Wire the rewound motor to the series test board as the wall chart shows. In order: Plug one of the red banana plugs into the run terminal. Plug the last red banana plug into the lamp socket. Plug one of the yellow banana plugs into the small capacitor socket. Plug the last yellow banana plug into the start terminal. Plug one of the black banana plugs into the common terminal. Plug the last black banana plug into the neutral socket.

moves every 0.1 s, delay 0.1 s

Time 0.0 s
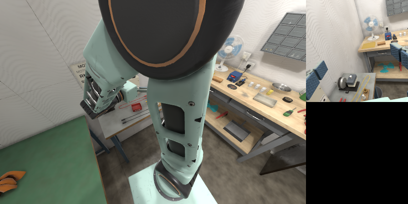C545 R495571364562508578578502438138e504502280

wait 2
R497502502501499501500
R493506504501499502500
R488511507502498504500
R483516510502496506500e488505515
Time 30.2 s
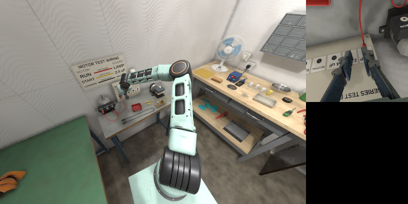C545 R437649419466584543422500437024e532560354

R543487508498473498500e550524493
R543491511498471498500e542537496
R544495511498470498500e531539497
R543499510499470498500e518535499
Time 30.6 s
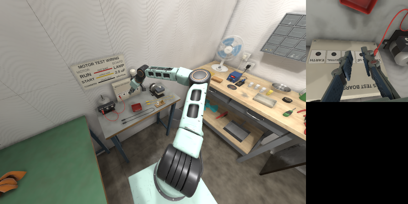C545 R455644422454586524453500412024e554569350

R544502510500470498500e508531502
R544506509500470497500e497524505
R543510507500471497500e489518507
R540514505500472497500e483516509
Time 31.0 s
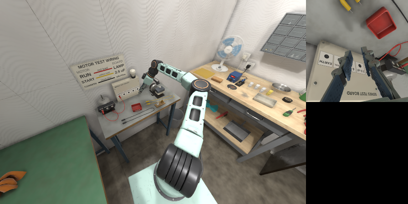C545 R474644426451587502496500400024e558582351

R537518504500475497500e480514509
R532523502501480497500e483514509
R525525501501486498500e490513505
R515524500501493498500
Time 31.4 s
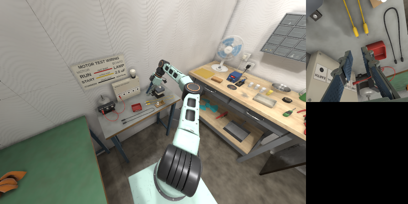C545 R490653427455588486530500405024e552590354

R506520500500497499500
R502511500500499499500
R500503500
hold
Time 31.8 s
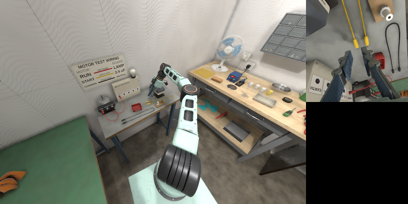C545 R492659427456588484535500406024e550593355

hold
R495510499500500500496
R491520498
R490525498500501500500
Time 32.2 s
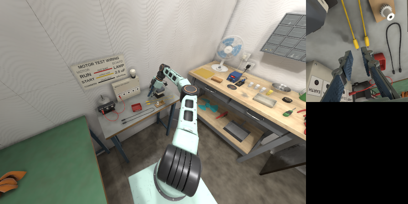C545 R491662427456588484535500406020e549593355

R491524498
R493521498
R495516499
R498510499
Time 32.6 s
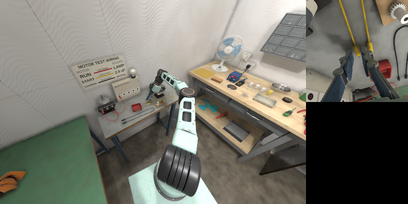C545 R488672426456588484534500406020e548598355

R499505499
hold
hold
R500502500500500500480
hold
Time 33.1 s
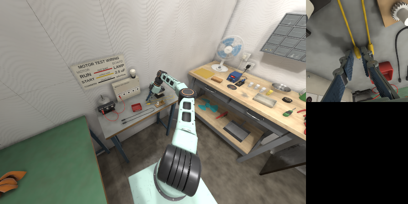C545 R487673426456588484534500406020e548599355

hold
R500502501
hold
hold
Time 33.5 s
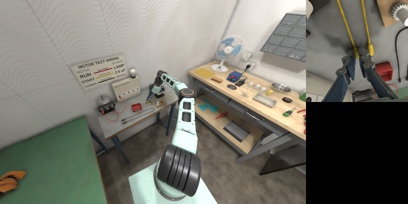C545 R487673426456588484534500406010e548599355

R499494500
R496480500500502500500e505492500
R489470498500508500500e513486497
R481470496500516500500e521484493
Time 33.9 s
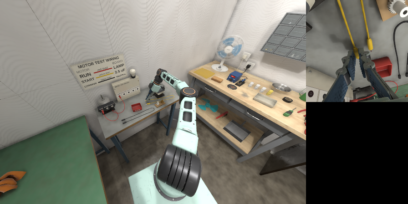C545 R486667426456589486531500405010e549597355

R475476495500523500500
R472482494500527500500
R470487493500529501500
R470491493500529501500e508478495
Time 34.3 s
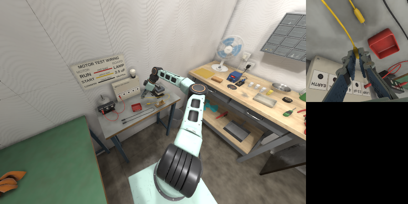C545 R475659423455589502496500400010e558589351

R469493493500529501500e500476498
R468495494500529501500
R469497495499529500500
R468499495499529500500
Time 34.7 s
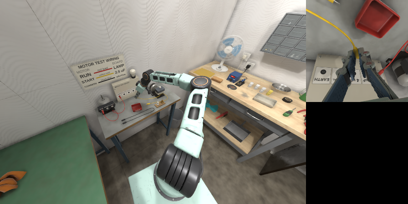C545 R461656420459589522453500411010e558578350

R469500497500527500500e465473506
R472501499500525501500
R472503501499521501500
R471503505500514500500
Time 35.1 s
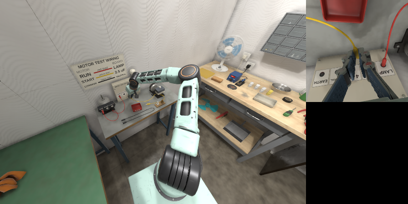C545 R448657419471589535423500436010e543565353

R474503508500508500500
R482502510
R491501508
R496500504
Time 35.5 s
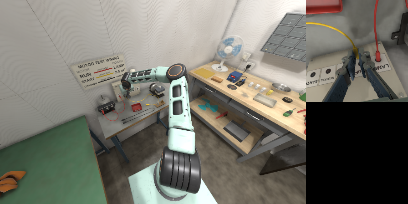C545 R439658423475589538417500444010e530565356

hold
hold
hold
hold
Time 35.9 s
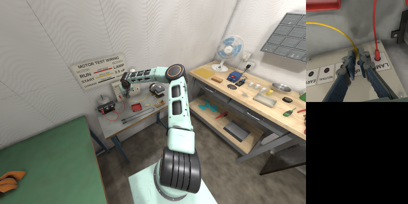C545 R438658423474589538417500444010e528566356

hold
hold
hold
hold
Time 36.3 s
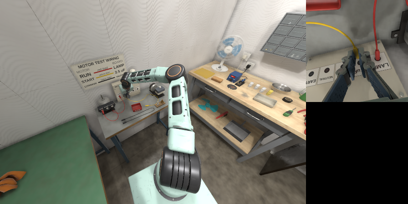C545 R438658423474589538417500444010e529566356

hold
hold
hold
hold
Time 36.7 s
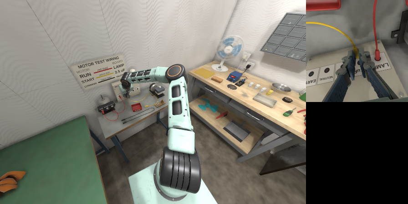C545 R438658423474589538417500444010e529566356

hold
hold
hold
hold
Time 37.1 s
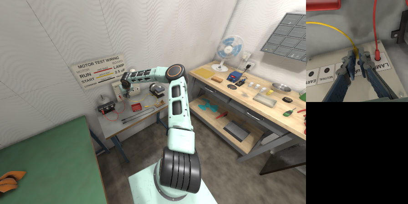C545 R438658423474589538417500444010e529566356

hold
hold
hold
hold
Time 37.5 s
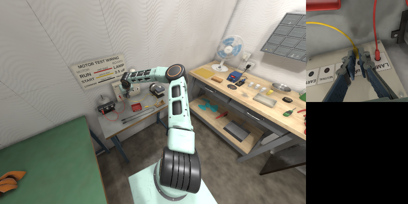C545 R438658423474589538417500444010e529566356

hold
hold
hold
hold
